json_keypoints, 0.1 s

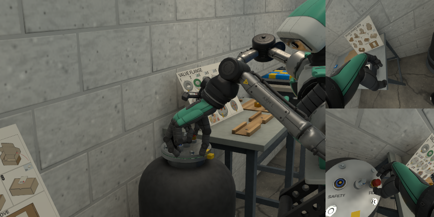R 505 -202 77, 0 0 -100, 76 -64 0, 35, tips 15 22 125, 24 71 125, 6 71 126, -10 40 66, -21 39 59. L 339 399 231, 0 -1 -100, -99 -17 1, 44, tips 15 -17 125, 24 -76 125, 6 -77 125, -10 -40 66, -22 -39 60. Base. Camera 92 1230 567, 34 -90 -26, -94 -34 -3
{"right": {"points": [505.7, -202.6, 197.2, 484.6, -184.5, 77.3, 526.3, -219.6, 77.1], "thumb": [15.3, 21.5, 124.9], "index": [24.1, 70.6, 125.2], "middle": [5.8, 71.5, 125.7], "ring": [-9.9, 40.5, 65.6], "little": [-21.5, 39.2, 59.2]}, "left": {"points": [339.6, 400.1, 351.4, 307.4, 393.7, 231.5, 370.7, 404.6, 231.2], "thumb": [15.1, -17.2, 124.5], "index": [23.8, -76.1, 125.4], "middle": [6.4, -76.7, 125.4], "ring": [-9.6, -40.4, 66.4], "little": [-21.7, -39.5, 59.6]}, "base": [0.0, 0.0, 0.000]}

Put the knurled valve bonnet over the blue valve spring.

{"right": {"points": [504.4, -202.2, 209.9, 483.2, -184.0, 90.0, 525.2, -219.4, 89.7], "thumb": [15.4, 21.2, 124.5], "index": [24.1, 70.8, 125.2], "middle": [5.7, 72.1, 125.3], "ring": [-9.9, 40.4, 65.9], "little": [-21.4, 38.7, 59.1]}, "left": {"points": [339.6, 400.3, 351.3, 307.5, 393.9, 231.5, 370.7, 404.8, 231.1], "thumb": [15.1, -17.3, 124.5], "ring": [-9.6, -40.4, 66.5], "little": [-21.3, -39.5, 58.9]}, "base": [0.0, 0.1, 0.000]}
